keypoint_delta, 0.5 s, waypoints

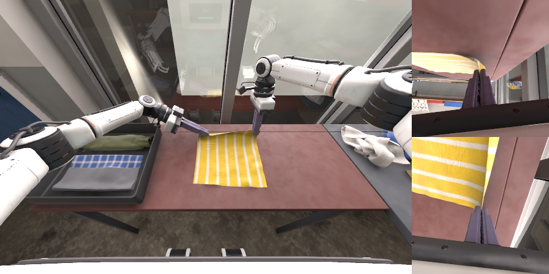R 216 435 413, 7 98 -18, 0 18 98, 2. L -4 443 414, 87 49 -9, 0 18 98, 2. Base. Head 0 49. Camera 1281, 0 75 66, 100 0 0

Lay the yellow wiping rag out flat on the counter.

R500506515500501502500500493 L499507514499499495500500504 B500500500
